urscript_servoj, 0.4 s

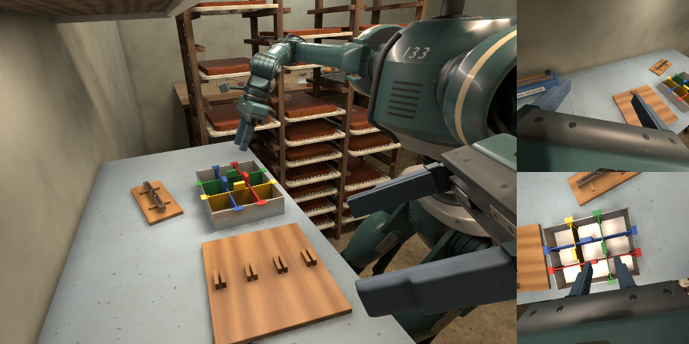R joints 97 53 -96 125 -105 76 59, 439 -170 972, 36 9 -93, 26 -97 1, 39. L joints -8 42 63 136 -97 90 -14, 348 417 1112, 87 -22 -44, -31 -94 -14, 110. Torso joints 379. Base. Camera 439 584 1261, -5 -89 -45, -99 8 -6
servoj([1.6968, 0.9285, -1.6752, 2.1802, -1.8403, 1.3308, 1.0281]) # right
rq_move(166) # right
servoj([-0.1376, 0.7338, 1.1025, 2.3705, -1.6890, 1.5761, -0.2442]) # left
rq_move(0) # left
set_torso([0.379])
set_base([0.000, 0.000, 0.0000])

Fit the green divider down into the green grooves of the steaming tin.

servoj([1.7101, 0.9466, -1.6628, 2.2133, -1.8210, 1.3505, 1.0384]) # right
